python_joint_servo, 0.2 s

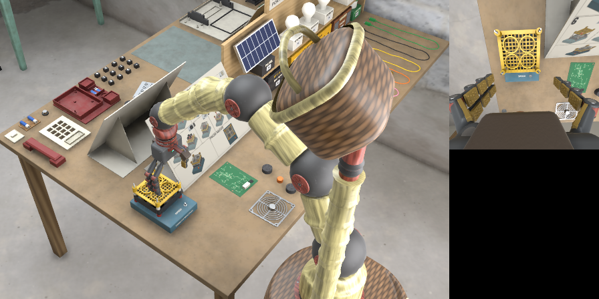R joints 6 26 30 77 0 46 -7, 670 -63 965, 1 0 -100, 2 -100 0, 131. Torso joints 278. Base. Camera -253 782 2323, 45 -55 -70, -77 -63 0
arm.servo_j([0.100, 0.452, 0.529, 1.349, -0.001, 0.799, -0.123])
arm.gripper.move(0.131)
torso.move(0.278)
base.move(0.000, 0.000, 0.000)

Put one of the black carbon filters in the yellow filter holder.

arm.servo_j([0.164, 0.426, 0.526, 1.367, 0.008, 0.817, -0.193])
arm.gripper.move(0.090)
